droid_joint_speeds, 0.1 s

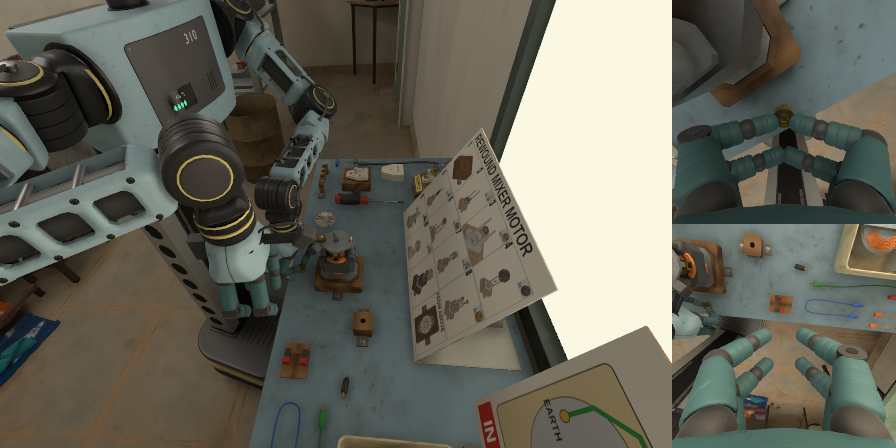R joints 74 75 -71 121 -92 95 -66, 403 -299 251, 0 0 -100, 37 -93 1, 24, tips 19 -20 131, 19 20 131, -19 21 131, -19 -20 131. L joints 47 1 -88 86 47 -88 157, 319 -92 29, 0 -1 -100, -31 -95 1, 8, tips 19 12 108, 19 -12 109, -19 -6 108, -19 6 108. Torso joints 777. Base. Camera 611 -478 619, -29 65 -70, 94 34 -7

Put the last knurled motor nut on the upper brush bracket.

[0.00, 0.00, 0.00, 0.00, 0.00, 0.00, 0.00, 0.78, 0.000, 0.000, 0.000, 0.000, 0.000, 0.000, 0.000, 0.000, 0.000, 0.000, 0.000, 0.000, 0.00, 0.00, 0.00, 0.00, 0.00, 0.00, 0.00, 1.00, 0.000, 0.000, 0.000, 0.000, 0.014, -0.004, 0.000, 0.000, 0.000, 0.000, -0.014, -0.004, 0.000, 0.000, 0.000, 0.00]
